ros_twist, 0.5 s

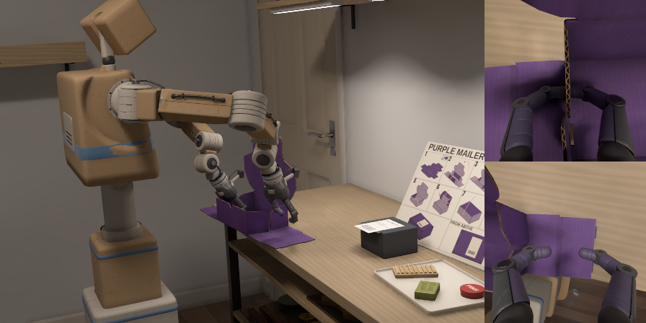R 458 -230 904, 34 19 -92, 12 -98 -15, 39, tips 0 -28 130, 0 27 130. L 449 102 842, 53 3 -84, 8 -100 1, 0, tips 0 10 128, 0 -5 128. Base. Camera -340 -1933 1458, 36 91 -19, 93 -37 -6

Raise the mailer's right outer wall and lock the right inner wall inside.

right_twist: {linear: {x: 0.148, y: 0.016, z: -0.089}, angular: {x: -0.04, y: -0.18, z: 0.03}}
right_gripper: {position: 0.039}
right_thumb: {thumb_x: 0.000, thumb_y: 0.000, thumb_z: 0.000}
right_index: {index_x: 0.000, index_y: 0.000, index_z: 0.000}
left_twist: {linear: {x: 0.000, y: 0.000, z: 0.000}, angular: {x: 0.00, y: 0.00, z: 0.00}}
left_gripper: {position: 0.000}
left_thumb: {thumb_x: 0.000, thumb_y: 0.000, thumb_z: 0.000}
left_index: {index_x: 0.000, index_y: 0.000, index_z: 0.000}
cmd_vel: {linear: {x: 0.000, y: 0.000}, angular: {z: 0.000}}
